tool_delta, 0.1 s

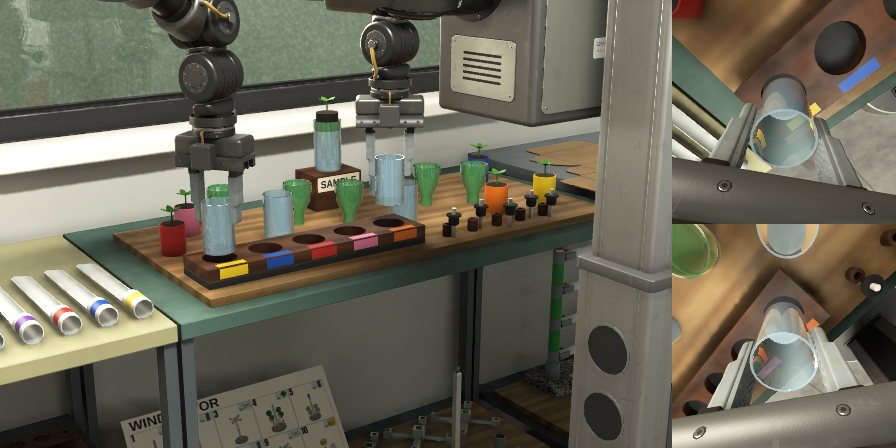R 85 377 1588, 0 100 0, 100 0 -6, 48. L -183 402 1410, 0 100 0, 93 0 -37, 49. Base. Camera 518, 0 29 96, 100 1 0

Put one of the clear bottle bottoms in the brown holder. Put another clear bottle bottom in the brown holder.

R495499521500500502498 L501500500500500500498 B500500500
